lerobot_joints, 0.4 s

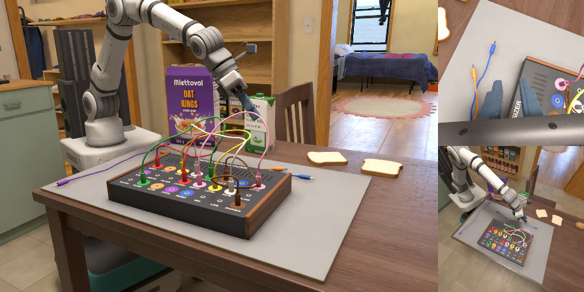R joints -7 31 82 20 35 130, 762 136 195, 52 26 -81, 65 -74 17, 22. Torso joints 341. Base. Camera 1381 -498 392, -74 61 -30, 64 77 -3
{"j1.pos": -7.5, "j2.pos": 30.5, "j3.pos": 82.5, "j4.pos": 20.0, "j5.pos": 34.7, "j6.pos": 129.9, "grip.pos": 20, "t1.pos": 340.8, "forward.pos": 0.0, "left.pos": 0.0, "turn_left.pos": 0.0}

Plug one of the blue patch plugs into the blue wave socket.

{"j1.pos": -12.9, "j2.pos": 40.3, "j3.pos": 80.5, "j4.pos": 19.2, "j5.pos": 22.1, "j6.pos": 152.5, "grip.pos": 20, "t1.pos": 340.8, "forward.pos": -0.2, "left.pos": 0.0, "turn_left.pos": 0.0}
